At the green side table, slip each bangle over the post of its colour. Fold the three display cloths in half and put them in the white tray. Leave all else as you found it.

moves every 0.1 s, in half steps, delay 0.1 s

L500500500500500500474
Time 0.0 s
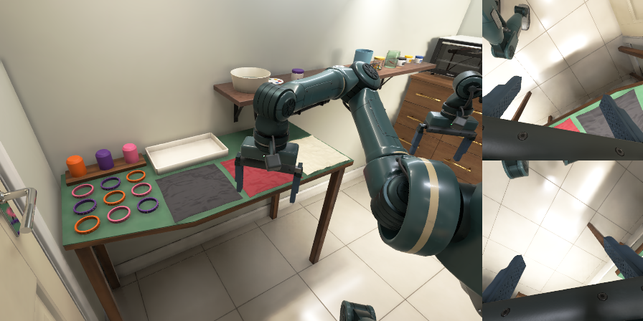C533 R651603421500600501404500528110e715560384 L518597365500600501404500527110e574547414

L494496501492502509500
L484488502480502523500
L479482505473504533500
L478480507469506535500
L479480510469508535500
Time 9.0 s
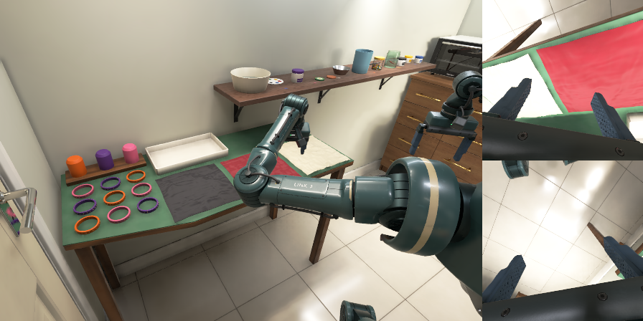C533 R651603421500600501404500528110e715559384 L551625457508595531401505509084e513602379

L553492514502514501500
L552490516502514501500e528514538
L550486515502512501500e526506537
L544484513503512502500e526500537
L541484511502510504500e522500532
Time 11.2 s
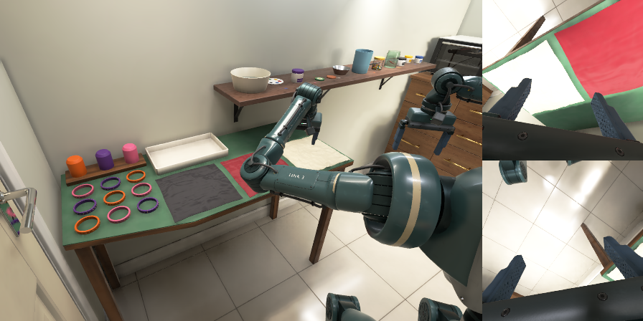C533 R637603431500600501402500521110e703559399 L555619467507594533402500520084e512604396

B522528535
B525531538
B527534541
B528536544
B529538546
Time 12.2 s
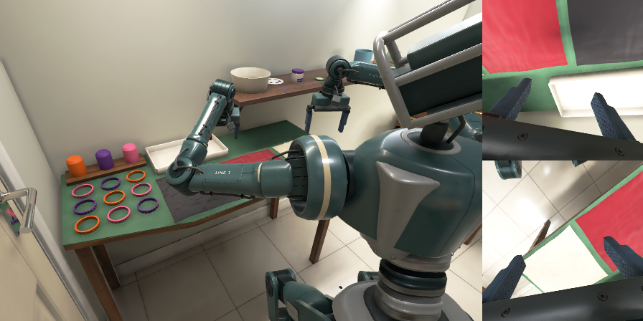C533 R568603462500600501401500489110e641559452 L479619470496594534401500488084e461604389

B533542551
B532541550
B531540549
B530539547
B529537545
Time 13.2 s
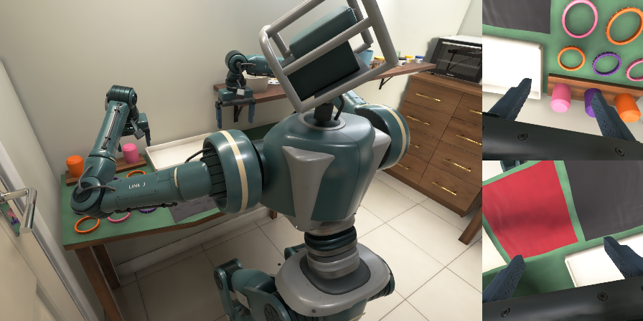C533 R493603469500600501409500458110e566559483 L406619449486594531410500457084e415604367

B517520525
B514517521
B511513516
B507509512
B505506507
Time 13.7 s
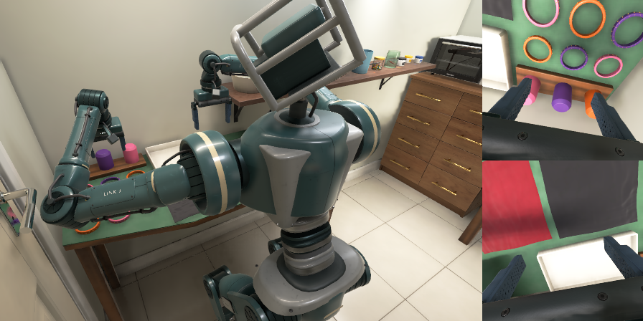C533 R477603468500600501412500452110e548559487 L391619441484594530413500451084e406604360

hold
hold
hold
hold
hold
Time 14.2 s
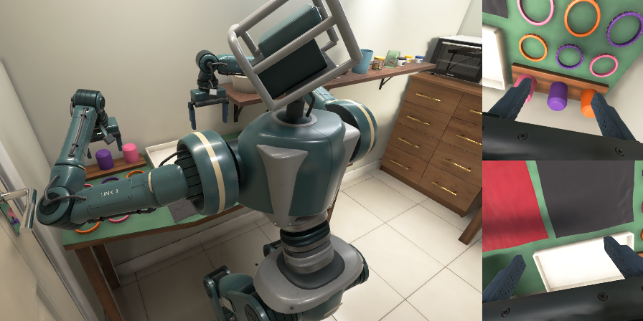C533 R476603468500600501413500451110e547559487 L390619441483594530413500451084e405604360

L494514506500500500497
L489530509498500499497
L484548513
L482556517497500498500
L482566517
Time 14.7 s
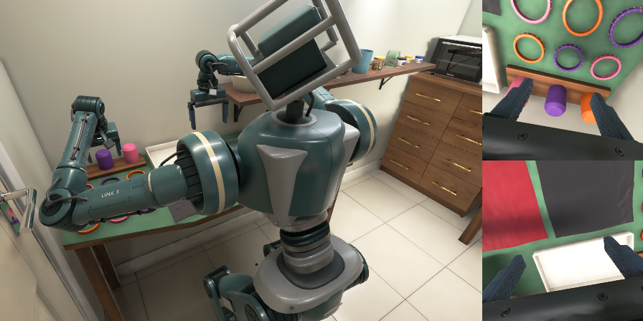C533 R475603468500600501413500451110e547559487 L387627443484595529413501451081e406607361

L483568515497500501500
L486570510497500501500
L490564508497500498500
L492554504
L498542503
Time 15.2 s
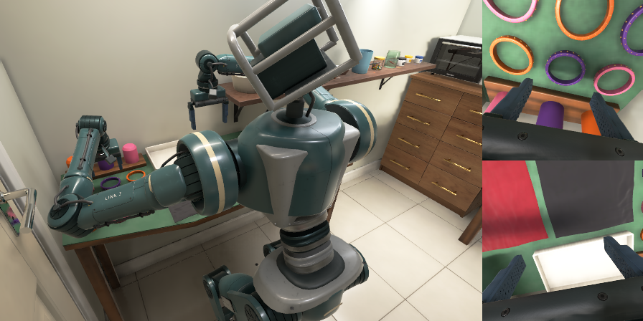C533 R475603468500600501413500451110e547559487 L384644446486595526413501450081e408612361

L499524502
hold
hold
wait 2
L500506500
L500512500497502501500
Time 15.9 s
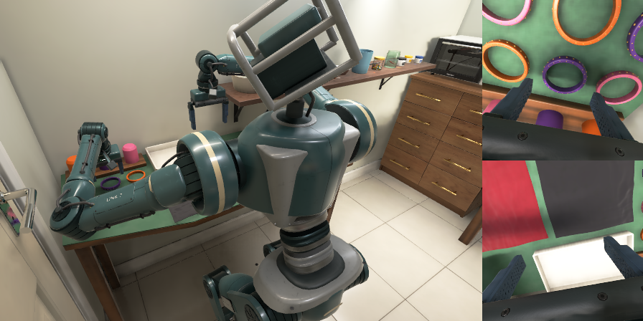C533 R475603468500600501413500451110e547559487 L384647446485595526413500450081e408614361

L500520500
L499522502
L500526500
L500526500
L500522500
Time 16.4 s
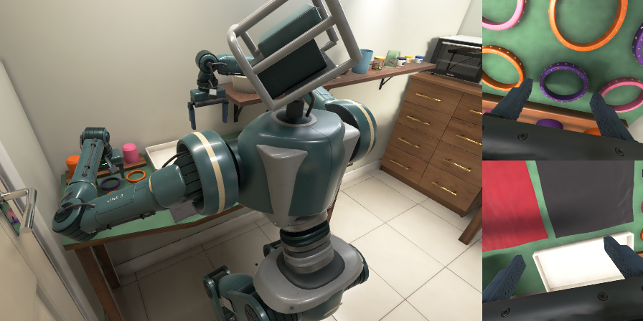C533 R475603468500600501413500451110e547559487 L384653446486596525413500451081e409615361

L498516499
L500510500
L500504500
hold
hold
L500500500500500500496
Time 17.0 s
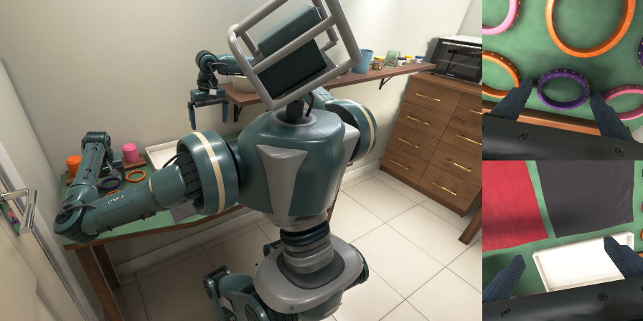C533 R475603468500600501413500451110e547559487 L384656446486596525413500451081e409616361

hold
L500500500500500500496
hold
L500500500500500500496
hold
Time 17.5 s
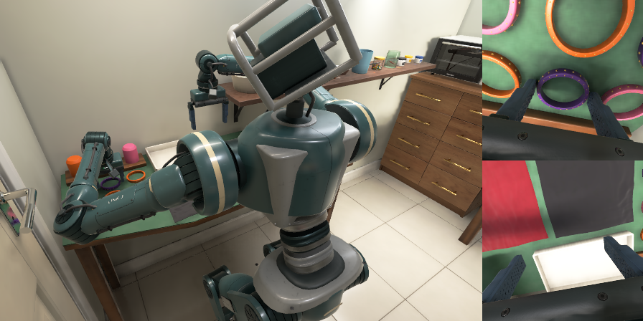C533 R475603468500600501413500451110e547559487 L384656446486596525413500451069e409616361

L500500500500500500496
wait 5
L500486500
L500470500
L500456500
L499448502
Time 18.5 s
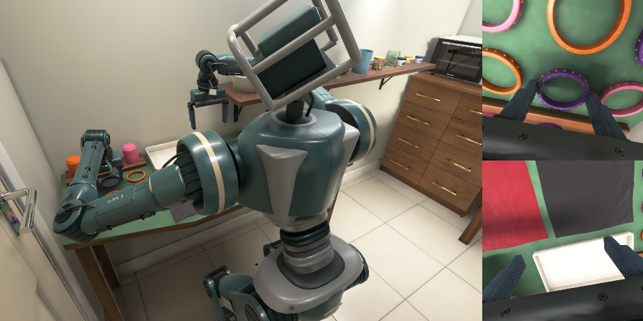C533 R475603468500600501413500451110e547559487 L384652446486596525413500451068e408615361

L498440503
L497432508
L494430516
L488432525
L481450543
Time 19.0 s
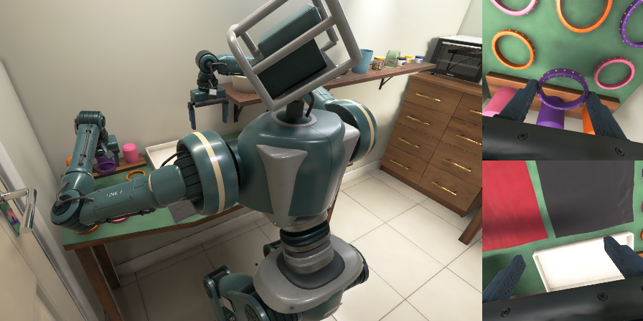C533 R475603468500600501413500451110e547559487 L383635448485596525413500451068e407610368

L472468556
L470488562
L470500562
L472508556
L474508550
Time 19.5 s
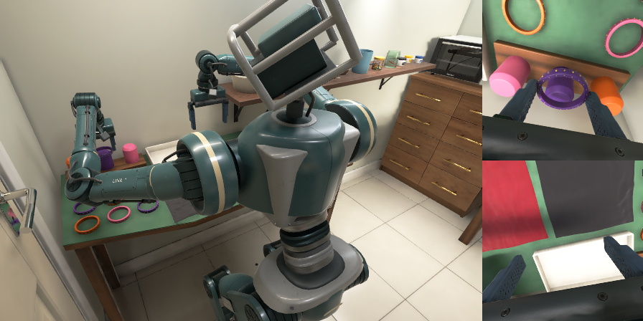C533 R475603468500600501413500451110e547559487 L375630463486596525413500451068e408606386

L479508542
L485506533
L491504518
hold
hold
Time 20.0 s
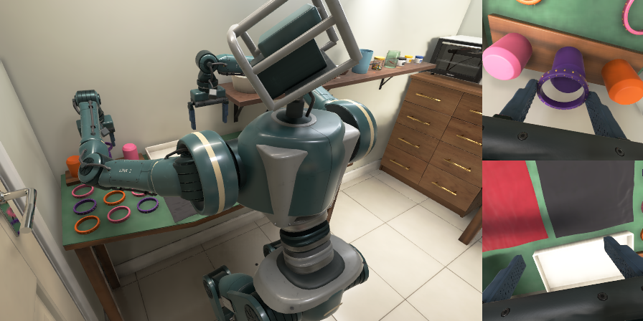C533 R475603468500600501413500451110e547559487 L371631471485596525413499451068e410603394

L500500500
hold
L498502499501500498500
L496504495
L494508494
L496512495
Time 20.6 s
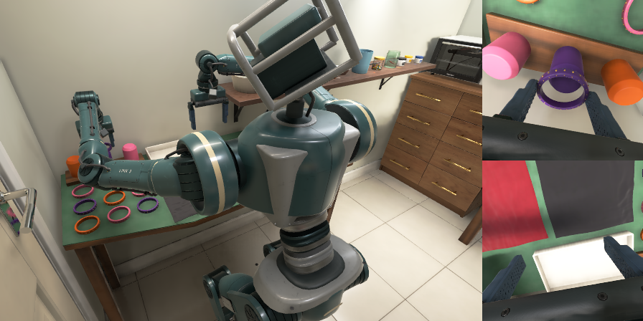C533 R475603468500600501413500451110e547559487 L370632470486596526413500451068e410604393

L498512496
L498510499501498498500
L500506500
L502502501500500500500
hold
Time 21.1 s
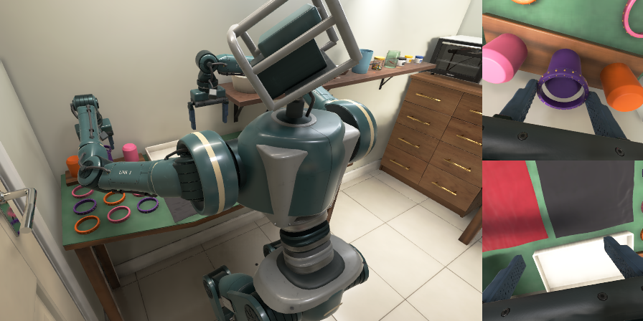C533 R475603468500600501413500451110e547559487 L370635470486596526413501450068e410605392

hold
L500500500
hold
L500506500
L500512500
L500518500
L500522500
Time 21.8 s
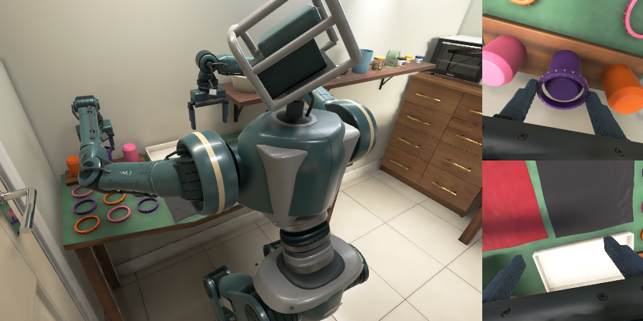C533 R475603468500600501413500451110e547559487 L370636470486596526413501451068e410606392

L500528500
L500530500
L499530502
L499532502
L499532502
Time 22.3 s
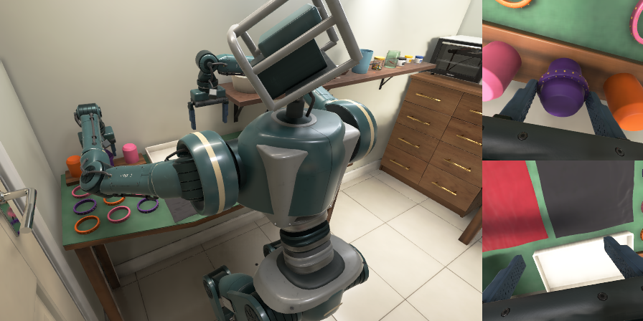C533 R476603467500600501413500451110e547559487 L370644470486596526413501451068e411609391

L499532502
L499530502
L499526502
L499520502
L499518502
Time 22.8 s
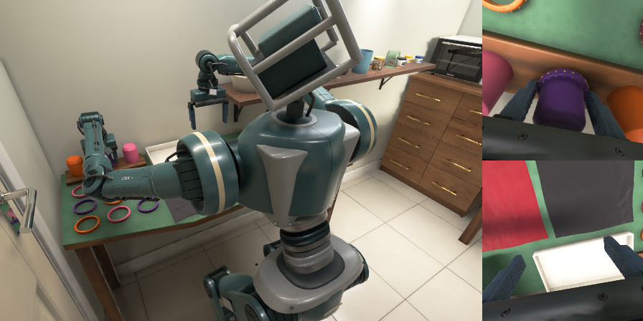C533 R476603468500600501413500451110e547559487 L370651470486596526413501451068e412612390

hold
hold
L499506502500500500500
hold
L499506502500500500514
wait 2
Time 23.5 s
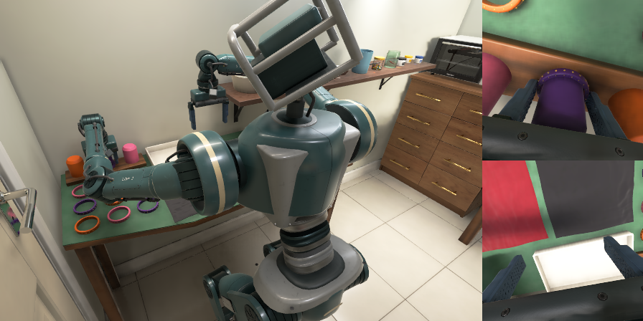C533 R475603468500600501413500451110e547559487 L370652470486595526413500451078e412612390

hold
hold
hold
L508488484
L516478470499500502500
L520472460e484498453
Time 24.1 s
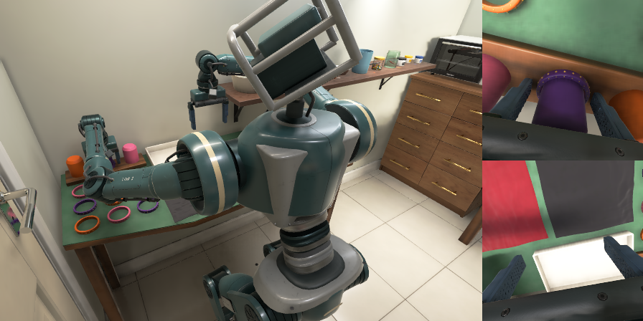C533 R475603468500600501413500451110e547559487 L372650467485595526413500451082e411613387

L521476461
L521478461
L519482465
L510482463
L499486458
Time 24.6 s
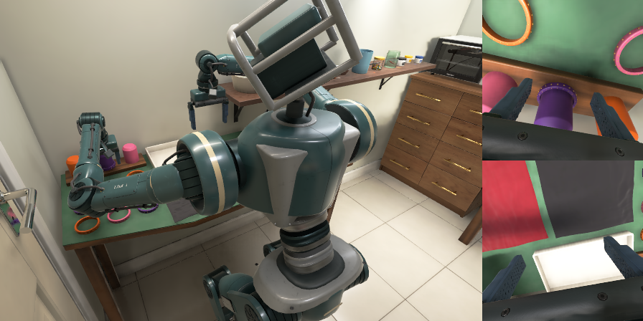C533 R475603468500600501413500451110e547559487 L377645458485595526413499451082e408612375

L485490451
L474492446
L467498442
L462502441
L460508444
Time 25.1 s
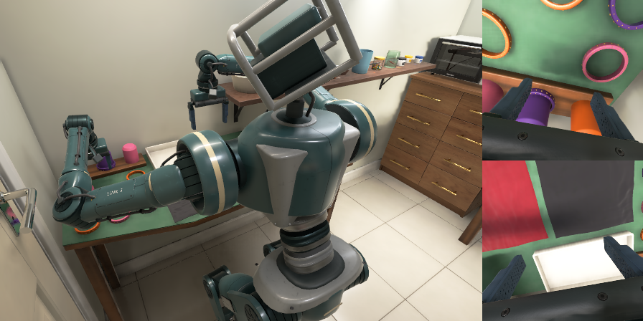C533 R475603468500600501413500451110e547559487 L371643445485596526413499451082e407610363

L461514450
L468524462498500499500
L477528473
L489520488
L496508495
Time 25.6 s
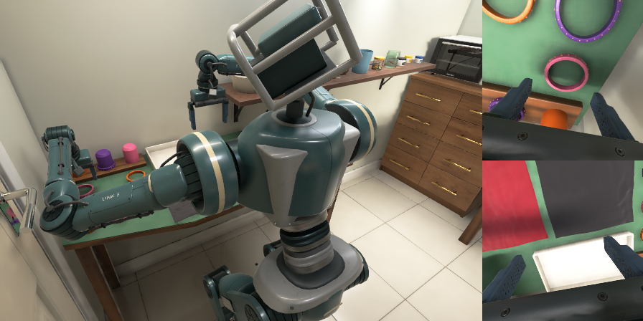C533 R475603468500600501413500451110e547559487 L363648434486596525413500451082e407609357

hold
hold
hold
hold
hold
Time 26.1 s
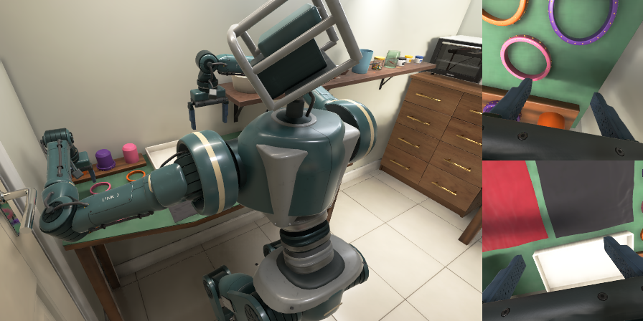C533 R475603468500600501413500451110e547559487 L363648434486596525413500451082e407609356

L504504501
L508510503
L508516503
L508520503502500501500
L506524502
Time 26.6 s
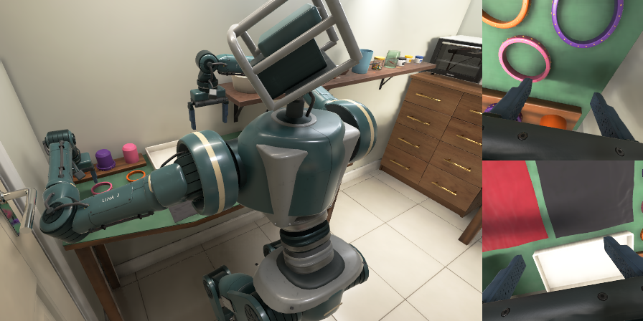C533 R475603468500600501413500451110e547559487 L364650435485596525413500451082e407610356

L503524499
L500520500
L500516500
hold
L500504500
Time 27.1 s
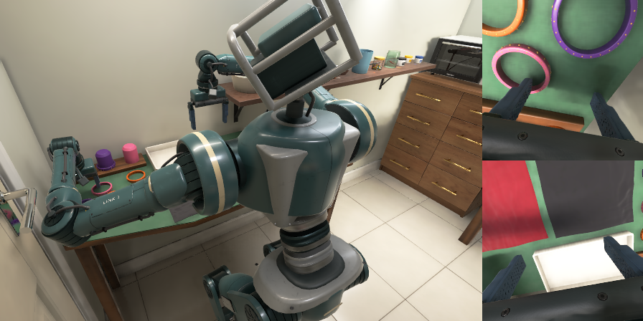C533 R475603468500600501413500451110e547559487 L365655435485595526413500451082e408612355

hold
hold
L500500500500500500496
hold
L500500500500500500496
hold
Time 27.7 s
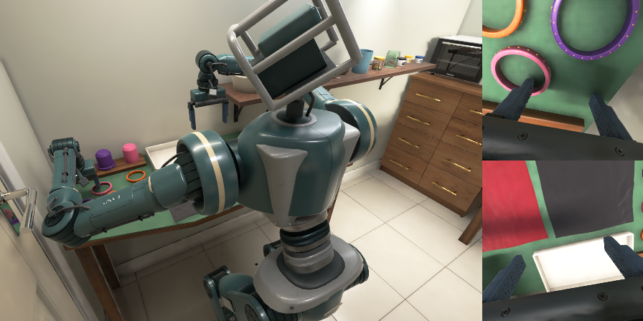C533 R475603468500600501413500451110e547559487 L365655435485595526413500451075e408612355

L500500500500500500496
hold
L500500500500500500496
hold
L500500500500500500496
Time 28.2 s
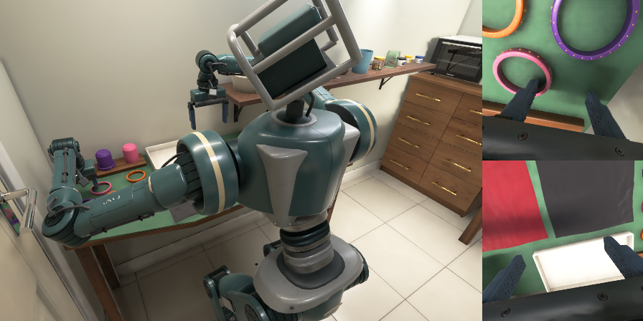C533 R475603468500600501413500451110e547559487 L365655435485595526413500451067e408612355

hold
L500500500500500500496
hold
L500500500500500500496
hold
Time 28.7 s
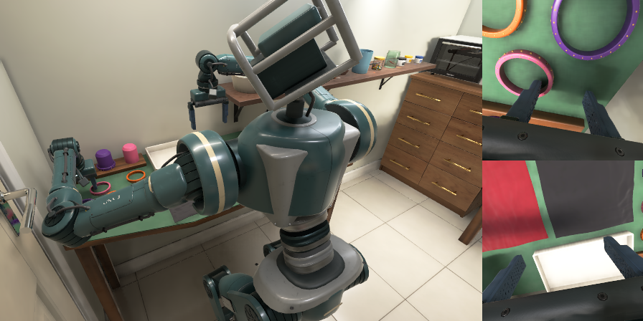C533 R475603468500600501413500451110e547559487 L365655435485595526413500451055e408612355

L500500500500500500496
hold
L500500500500500500496
hold
L500500500500500500496
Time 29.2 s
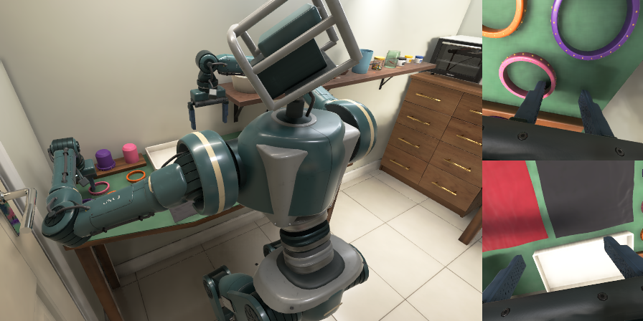C533 R475603468500600501413500451110e547559487 L365655435485595526413500451047e408612355

hold
L500500500500500500496
hold
L500500500500500500496
hold
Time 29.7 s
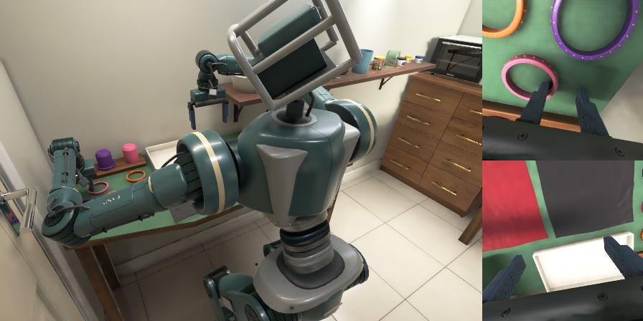C533 R475603468500600501413500451110e547559487 L365655435485595526413500451035e408612355

L500500500500500500496
hold
L500500500500500500496
hold
L500500500500500500496
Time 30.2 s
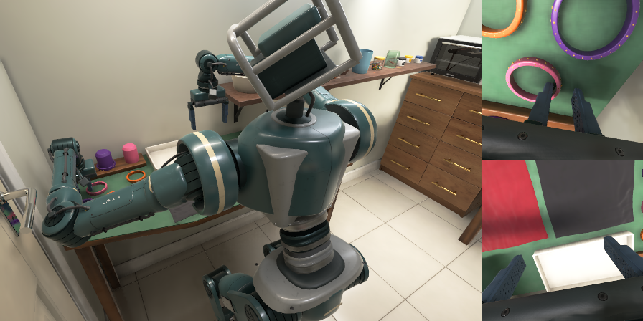C533 R475603468500600501413500451110e547559487 L365655435485595526413500451027e408612355

hold
L500500500500500500496
hold
L500500500500500500496
hold
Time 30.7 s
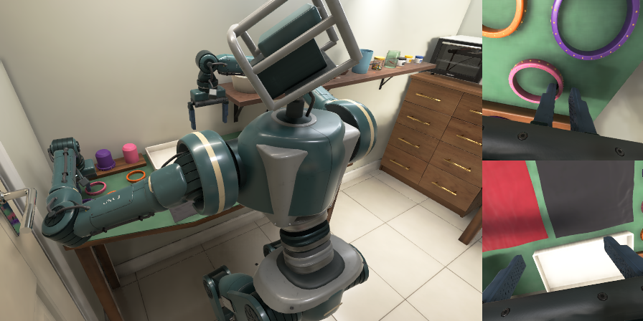C533 R475603468500600501413500451110e547559487 L365655435485595526413500451015e408612355

L500500500500500500496
hold
L500500500500500500497
hold
L500500500500500500497
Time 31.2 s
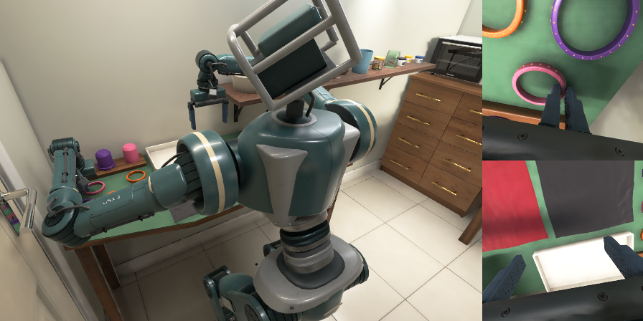C533 R475603468500600501413500451110e547559487 L365655435485595526413500451008e408612355

hold
hold
hold
L500500500500500500517
hold
hold
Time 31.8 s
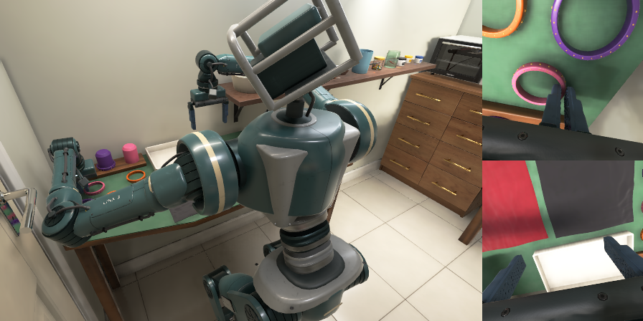C533 R475603468500600501413500451110e547559487 L365655435485595526413500451012e408612355

hold
hold
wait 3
L500490500
L500480500
L500474500501498498500
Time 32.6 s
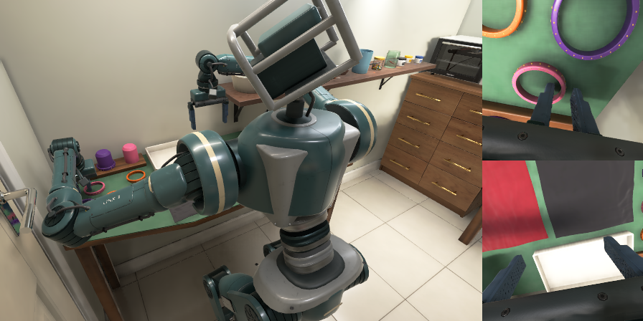C533 R475603468500600501413500451110e547559487 L365654435485595526413500451024e408611355

L500478500
L500486500
hold
hold
hold
